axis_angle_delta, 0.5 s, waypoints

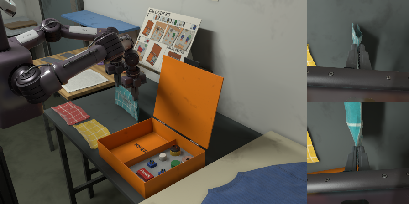R 583 -116 915, 0 0 -100, 98 -20 0, 2. L 626 86 915, 0 0 -100, 98 -21 0, 3. Base. Camera -310 -1326 1646, 57 69 -45, 75 -66 -6

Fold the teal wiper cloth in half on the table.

right position: -1.1 -5.0 -0.5; rotation: -0.11 0.19 0.98 0.9; gripper: 0.0
left position: -1.1 -5.0 -0.5; rotation: -0.11 -0.04 0.99 1.8; gripper: 0.5
base: 0.0 0.0 0.0
